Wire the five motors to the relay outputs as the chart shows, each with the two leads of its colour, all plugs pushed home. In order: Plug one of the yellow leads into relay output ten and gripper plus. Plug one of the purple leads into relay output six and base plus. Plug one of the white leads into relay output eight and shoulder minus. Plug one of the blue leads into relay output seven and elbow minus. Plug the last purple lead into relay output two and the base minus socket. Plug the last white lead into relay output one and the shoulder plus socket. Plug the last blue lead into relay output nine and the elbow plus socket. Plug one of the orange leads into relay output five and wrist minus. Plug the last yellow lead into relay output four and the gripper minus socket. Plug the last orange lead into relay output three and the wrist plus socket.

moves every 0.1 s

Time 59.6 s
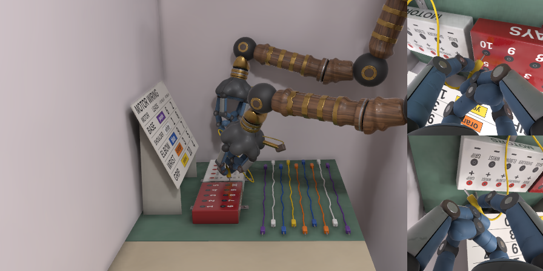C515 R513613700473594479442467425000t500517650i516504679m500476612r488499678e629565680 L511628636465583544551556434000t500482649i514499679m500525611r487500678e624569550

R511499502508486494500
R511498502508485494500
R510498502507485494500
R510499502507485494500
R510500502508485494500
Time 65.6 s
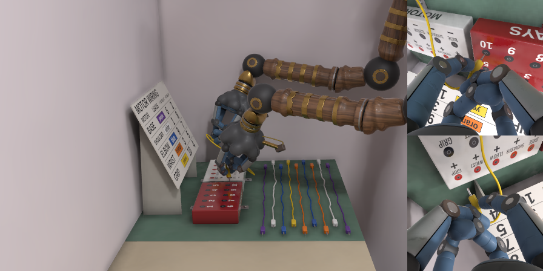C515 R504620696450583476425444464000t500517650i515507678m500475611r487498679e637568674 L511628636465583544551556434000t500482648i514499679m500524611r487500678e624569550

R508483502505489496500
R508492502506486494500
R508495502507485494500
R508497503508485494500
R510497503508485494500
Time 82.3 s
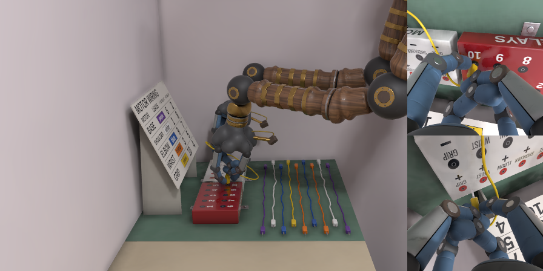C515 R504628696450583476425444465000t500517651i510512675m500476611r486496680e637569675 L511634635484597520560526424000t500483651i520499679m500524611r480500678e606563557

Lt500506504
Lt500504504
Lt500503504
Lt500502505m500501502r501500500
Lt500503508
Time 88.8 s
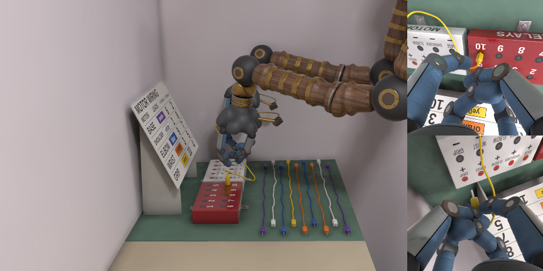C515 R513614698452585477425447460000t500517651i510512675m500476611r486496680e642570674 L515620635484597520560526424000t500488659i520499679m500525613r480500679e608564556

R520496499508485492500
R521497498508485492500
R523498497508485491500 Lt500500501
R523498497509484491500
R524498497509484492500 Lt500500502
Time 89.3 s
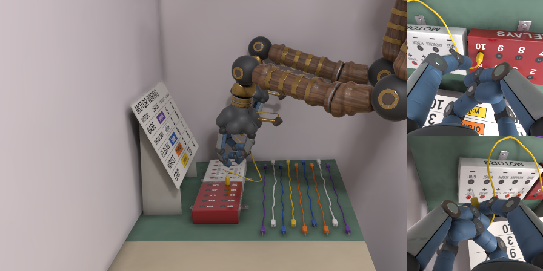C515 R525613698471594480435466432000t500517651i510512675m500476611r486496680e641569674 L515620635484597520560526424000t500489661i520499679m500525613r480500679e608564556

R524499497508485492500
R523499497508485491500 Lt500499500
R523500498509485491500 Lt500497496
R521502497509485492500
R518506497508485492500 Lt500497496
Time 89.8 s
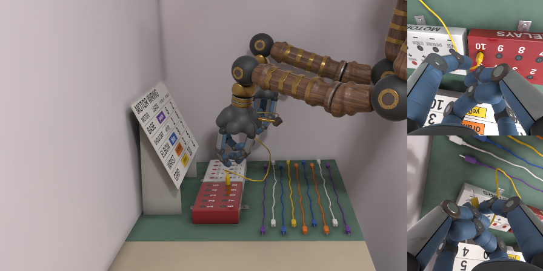C515 R539614698491599492456489411000t500517651i510512675m500476611r486496680e642570673 L515620635484597520560526424000t500490661i520499679m500525613r480500679e608564556

R516517497507488493500 Lt500498497
R512529497505491495500 Lt500498498
R507538498504494496500
R502540499503496497500
R501533498502497499500
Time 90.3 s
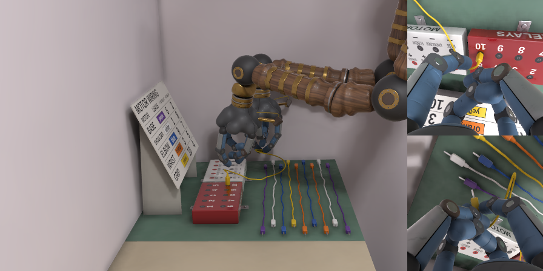C515 R544633698500600499469499405000t500517652i510512675m500475611r486496680e644571670 L515620635484597520560526424000t500488659i520499679m500525613r480500679e608564556

R500525497502497500500 Lt500499500
R499523492
R497522487501500500500 Lt500500501
R497517487 Lt500500501
R498510490 Lt500500501
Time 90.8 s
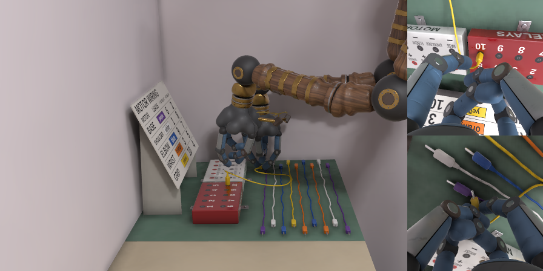C515 R542644693501600500471501404000t500517651i510512675m500476611r486496680e644571670 L515620635484597520560526424000t500489661i520499679m500525613r480500679e608564556

R500504494 Lt500500502
Lt500499500
Lt500497496
Lt500497496
Rt500504496i504500500r497500500 Lt500497496
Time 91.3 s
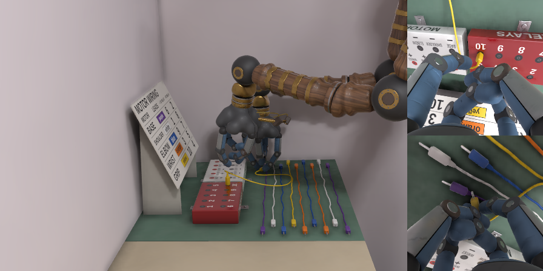C515 R542645692500600500471501404000t500517651i510512675m500476611r487496680e644571669 L515620635484597520560526424000t500490661i520499679m500525613r480500679e608564556

Rr495500500
Rt500503497i504500500
Ri505500500
Rt500503498i505494501r499502500
Rt500504497i506493503r499503500
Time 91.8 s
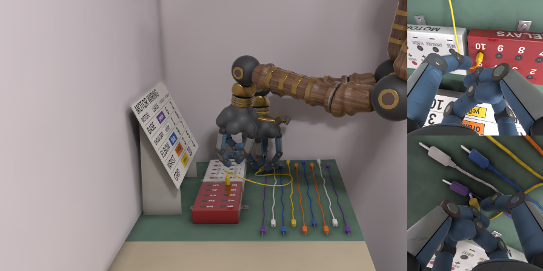C515 R542645692500600500471500404000t500517652i517509675m500476611r482497680e644571669 L515620635484597520560526424000t500489660i520499679m500525613r480500679e608564556

Rt500504495i504493503r499503499
Rt500503496i502495502 Lt500499500
Rt500503496m500498502
Rt500503495 Lt500500501
Rt500504495 Lt500500501
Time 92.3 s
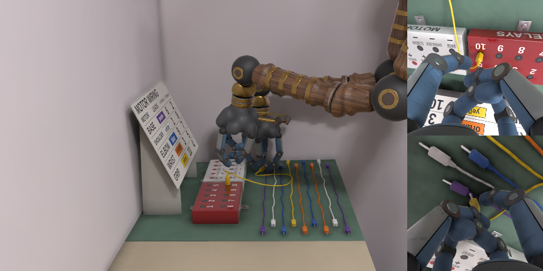C515 R542645692500600500471500404000t500518649i520502678m500476611r481499679e644571669 L515620635484597520560526424000t500489661i520499679m500525613r480500679e608564556

Lt500500502
Lt500499500
Rt500503497 Lt500497497
Lt500497496
R500492499t500503498 Lt500497496
R500483499t500503498
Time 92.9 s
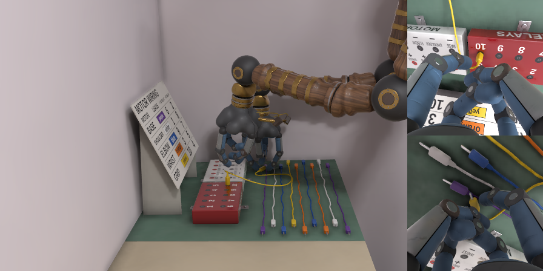C515 R542645692500600500471500404000t500517650i520502678m500475611r481499679e644571669 L515620635484597520560526424000t500490661i520499679m500525613r480500679e608564556

R501473499t500503498 Lt500498498
R502467499i500499501
R501478499t500504495i500498501
R501492499
Rr499501500 Lt500499500
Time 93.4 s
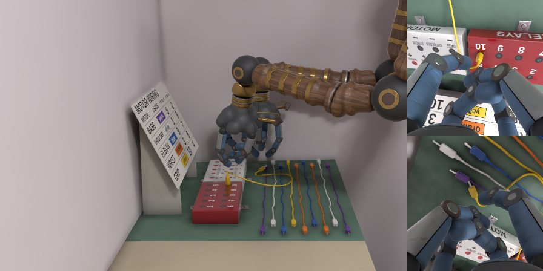C515 R542633692500600501471500404000t500518650i520501679m500476611r481499679e644571669 L515620635484597520560526424000t500489660i520499679m500525613r480500679e608564556

Rt500503495
R500500499500501500500 Lt500500501
R499501499500507500500t500503496
R499501498500514500500 Lt500500501
R498501498500517500500t500503498 Lt500500501
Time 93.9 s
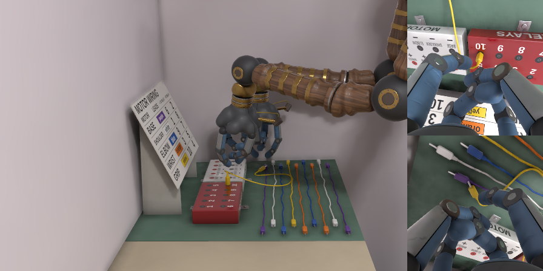C515 R541633692500600500460500408000t500518649i520500679m500475611r480500679e643570670 L515620635484597520560526424000t500490662i520499679m500525613r480500679e608564556

R498502498500517500500
R498502497500517500500t500503498 Lt500497497
R498501497500517500500t500503498 Lt500496496
R499501498500514501500t500503499 Lt500496496
R499501499500510501500t500503499 Lt500497497
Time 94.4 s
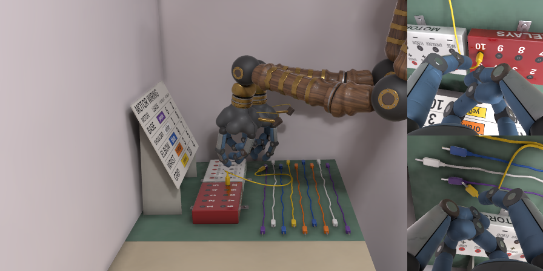C515 R540635691501600500435500424000t500517651i520500679m500475611r480500679e642570670 L515620635484597520560526424000t500490662i520499679m500525613r480500679e608564556

Rt500504497
Rt500504495
Rt500503496
Rt500503496 Lt500499499
R501500499t500503496
R501505500498498502500t500504495 Lt500499500
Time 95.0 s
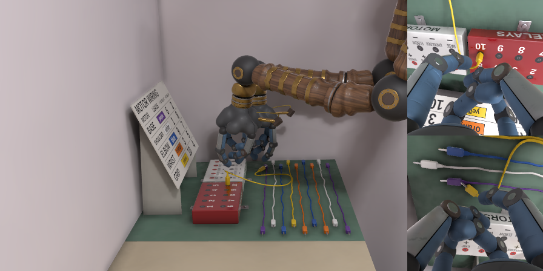C515 R540636691500600499431499428000t500518650i520500679m500476611r480500679e642570670 L515620635484597520560526424000t500489660i520499679m500525613r480500679e608564556

R502511501495496505500 Lt500500501
R502513502493496507500
R502513501494496506500t500503497 Lt500500501
R502513500497497504500 Lt500500501
R501513500499499502500t500503498 Lt500499500
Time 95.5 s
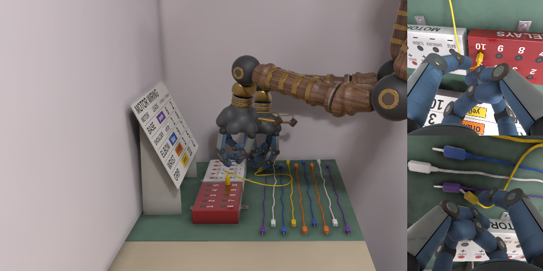C515 R540644692491599490436487424000t500518650i520500679m500475611r480500679e646571669 L515620635484597520560526424000t500491663i520499679m500525613r480500679e608564556

R500509499t500503498 Lt500497497
R500504499t500503498 Lt500496496
Lt500497496
Rt500504495
Rt500503496
Rt500503495
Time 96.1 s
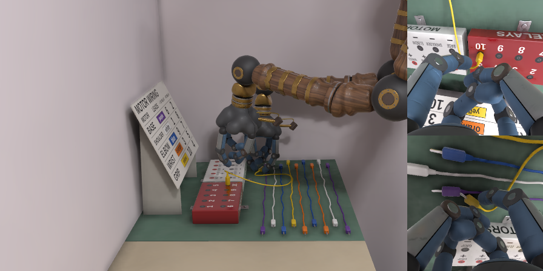C515 R540646692491599490436486424000t500517650i520500679m500476611r480500679e646571669 L515620635484597520560526424000t500489660i520499679m500525613r480500679e608564556

Rt500503495i495500500r505500500
Rt500504495
Ri495499499
Rt500503497i493499497r507500497 Lt500499500
Ri492499497r508500497
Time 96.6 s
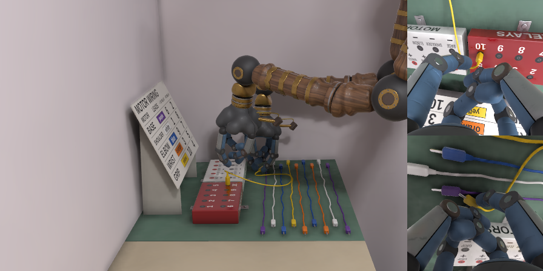C515 R540646692491599490436486424000t500518649i515500679m500475611r486500679e646571669 L515620635484597520560526424000t500489660i520499679m500525613r480500679e608564556

Rt500503498i492500496r508500496 Lt500500501
Ri491500495 Lt500500501
Rt500503498 Lt500500502
Rt500503499i492500496 Lt500499500
Lt500497497
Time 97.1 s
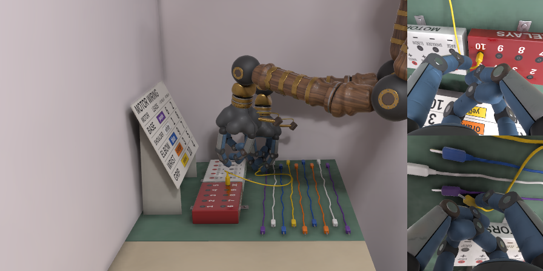C515 R540646692491599490436486424000t500517652i514500679m500476611r486500678e646571669 L515620635484597520560526424000t500491663i520499679m500525613r480500679e608564556

Lt500497496
Lt500497496
hold
Lt500498498
R501496499
R501490499
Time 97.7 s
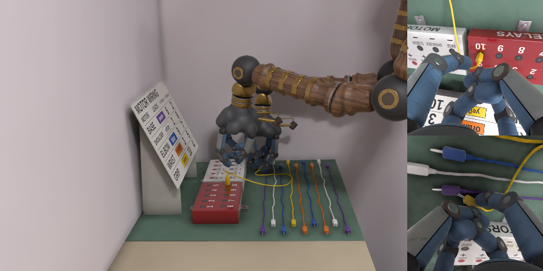C515 R540645692491599490436486424000t500517652i514500679m500476611r486500678e646571669 L515620635484597520560526424000t500489660i520499679m500525613r480500679e608564556

R501476501501497500500
R501462503501493499500 Lt500499500
R501456504501492499500
R500457505502492499500 Lt500500501
R497462507502490498500e485496514 Lt500500501
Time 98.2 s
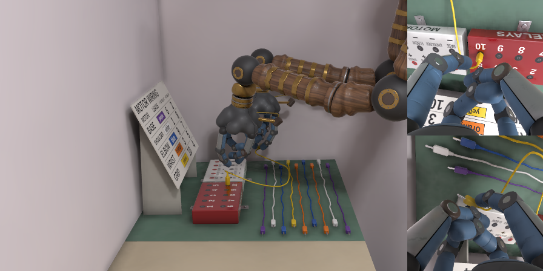C515 R540624694493599492447489416000t500517653i514499679m500476611r486500678e644571670 L515620635484597520560526424000t500489661i520499679m500525613r480500679e608564556

R492469508502488498500e480494518 Lt500500501
R488480510503486498500 Lt500500501
R486490510504485497500 Lt500499500
R485496510504485498500 Lt500497497
R484499510503484498500 Lt500496496
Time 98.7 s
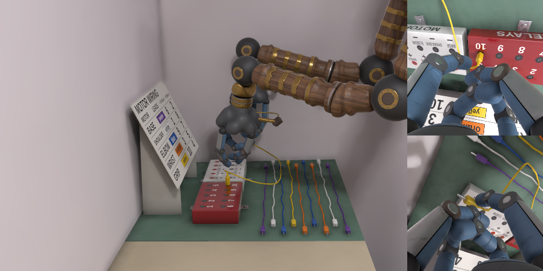C515 R532617700499600497472496404000t500517653i514499679m500476611r486500678e634567678 L515620635484597520560526424000t500490662i520499679m500525613r480500679e608564556

R485503509503484498500 Lt500497496
R486509507503486499500
R489522503502492500500
R492532500 Lt500498498
R496531498
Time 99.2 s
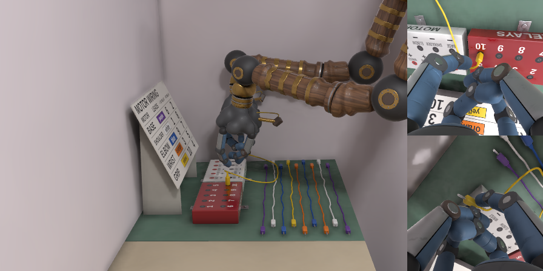C515 R525629703501600500488500401000t500517652i514499679m500476611r486500678e627564682 L515620635484597520560526424000t500489659i520499679m500525613r480500679e608564556

R499522497 Lt500499499
R500511497 Lt500499500
hold
Lt500500501
Lt500500501
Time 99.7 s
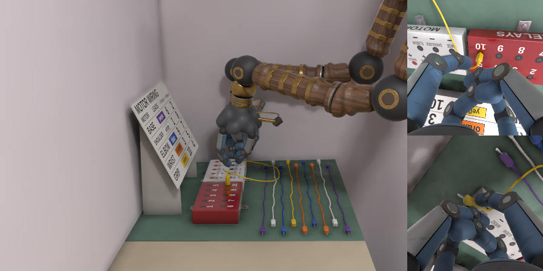C515 R525633702501600500488500401000t500517653i514499679m500476611r486500678e627565682 L515620635484597520560526424000t500489661i520499679m500525613r480500679e608564556

Lt500500501
R501500499 Lt500500501
R501505500
R501510500 Lt500497497
R501509500 Lt500496496
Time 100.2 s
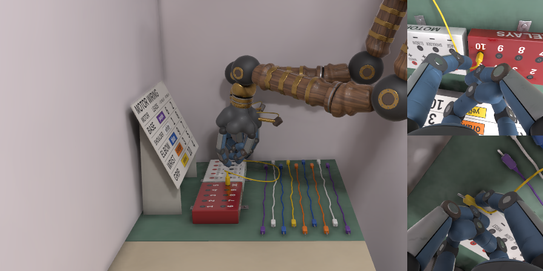C515 R525637703501600500488500401000t500517653i514499679m500476611r486500678e627565682 L515620635484597520560526424000t500490662i520499679m500525613r480500679e608564556

R501506501 Lt500497496
R502505501
R502506501 Lt500498498
R501506501
R501505500
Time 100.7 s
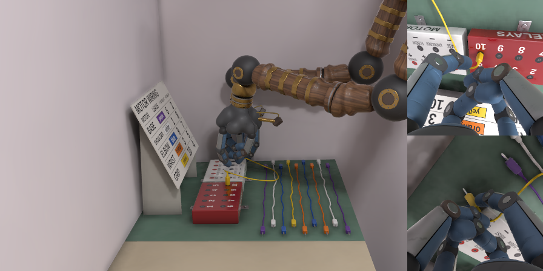C515 R525640704501600500488500401000t500517652i514499679m500476611r487500678e627564682 L515620635484597520560526424000t500489660i520499679m500525613r480500679e608564556

R501498500
R501490500 Lt500499500
R501483498
R501478495500501501500 Lt500500501
R501472491497506503500
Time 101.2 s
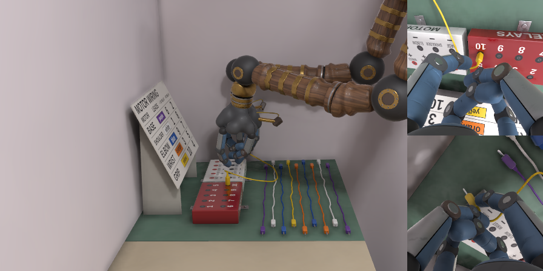C515 R525633703499600499486499401000t500517653i514499679m500476611r487500678e628565681 L515620635484597520560526424000t500489661i520499679m500525613r480500679e608564556

R503469488494512504500 Lt500500501
R504468486493515505500 Lt500500501
R503469487492515506500 Lt500499500
R500472488492515505500 Lt500497496
R496476491492515505500
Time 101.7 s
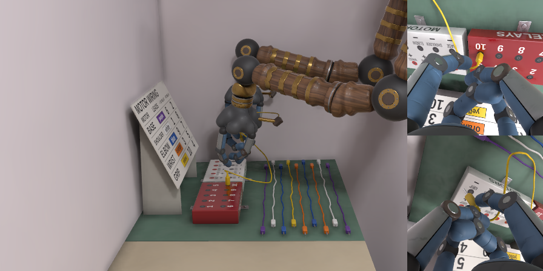C515 R525616696487598488460483410000t500517652i514499679m500476611r487500678e633567678 L515620635484597520560526424000t500490661i520499679m500525613r480500679e608564556

R492485494491515506500 Lt500497496
R490492497491515506500
R488496499492515506500
R485498501493515506500
R484499500492515506500
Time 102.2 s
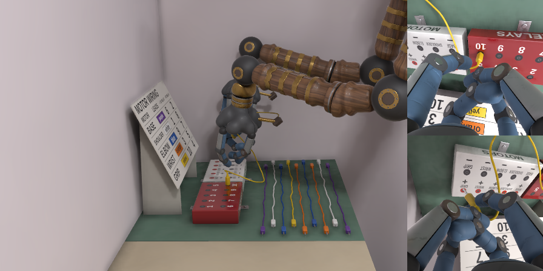C515 R517613695471593479439465429000t500517653i514499679m500476611r487500678e635568677 L515620635484597520560526424000t500489659i520499679m500525613r480500679e608564556

R484499500492515506500
R484500500493515506500 Lt500499500
R484500500493515507500
R486501500493516507500 Lt500500501
R489505500493515506500 Lt500500501
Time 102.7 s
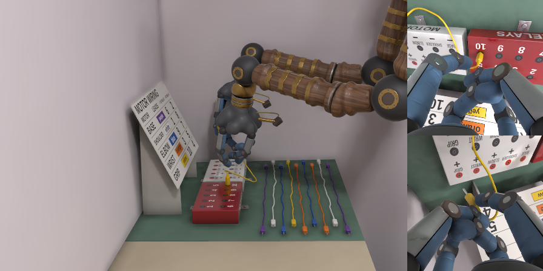C515 R508614696455586476426449456000t500517653i514499679m500476611r487500678e636568676 L515620635484597520560526424000t500489661i520499679m500525613r480500679e608564556

R490517500495511505500 Lt500500501
R492528499497506504500 Lt500500501
R496530499499503502500
R500524499 Lt500497497
R501513498 Lt500496496
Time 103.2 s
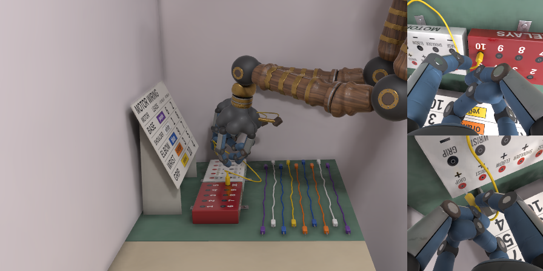C515 R504627696450583476424445465000t500517652i514499679m500476611r487500678e637569675 L515620635484597520560526424000t500490662i520499679m500525613r480500679e608564556

Lt500497496
hold
Lt500498498
hold
R500501500
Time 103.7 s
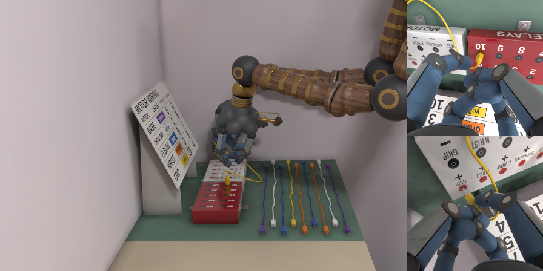C515 R504628696450583477425444465000t500517653i514499679m500476611r487500678e638569675 L515620635484597520560526424000t500489660i520499679m500525613r480500679e608564556

R499503500
R499503499 Lt500499500
R498502499
R497501499 Lt500500501
R498501499
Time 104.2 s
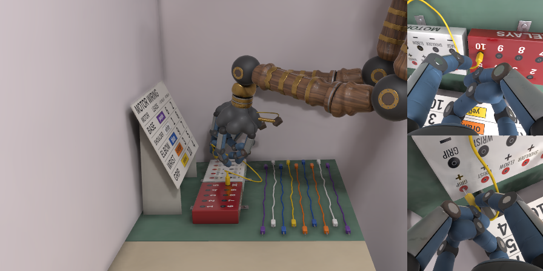C515 R503629696450583477425444465000t500517652i514499679m500476611r487500678e636568675 L515620635484597520560526424000t500489661i520499679m500525613r480500679e608564556

R499501499 Lt500500501
R500501500 Lt500500501
R505500502
R510500503500499499500 Lt500497496
R507500501503496495500
